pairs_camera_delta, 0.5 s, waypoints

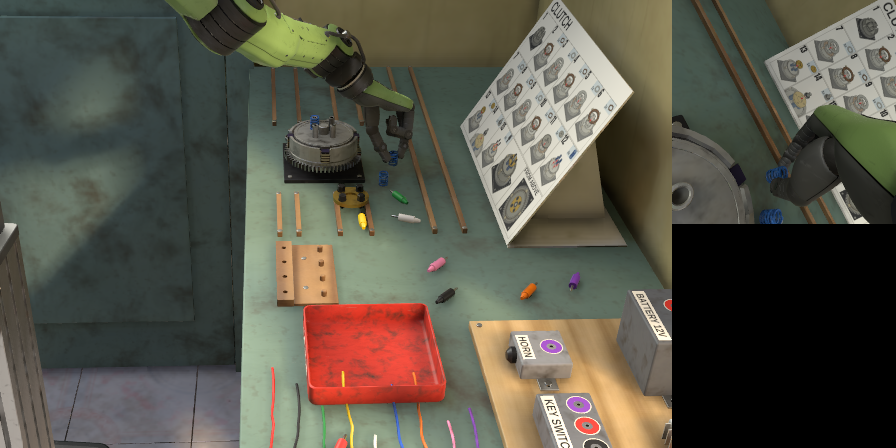R 99 -124 1672, 13 95 27, 90 -23 37, 4, tips 15 34 124, 16 61 125, 7 45 63, -10 43 56. Base. Camera 814, 3 -85 -53

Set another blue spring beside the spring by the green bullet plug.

position x=+1 y=+16 z=+8 rotation rx=+0.7 ry=-1.0 rz=+0.6 grip=-4 thumb thumb_x=+0 thumb_y=+9 thumb_z=-3 index index_x=+1 index_y=-10 index_z=-4 middle middle_x=+0 middle_y=+0 middle_z=+0 ring ring_x=+0 ring_y=+0 ring_z=+0 | base forward=+0 left=+0 turn_left=+0.0
